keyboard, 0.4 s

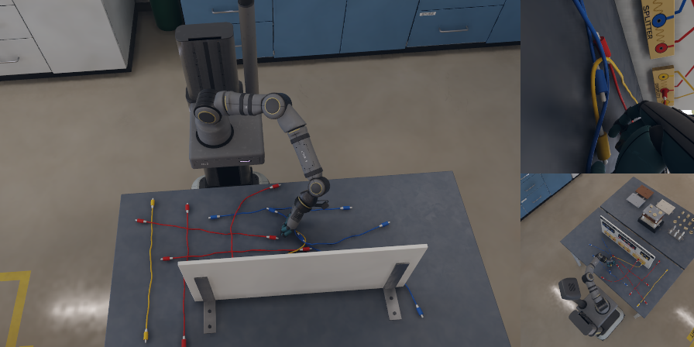R 32 1572 779, -48 86 20, -38 0 -92, 21, tips 13 16 91, 14 63 91, 5 37 62. Base. Camera 1574, -3 84 54, 100 3 0

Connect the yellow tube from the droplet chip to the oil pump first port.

> d3 f1 s4
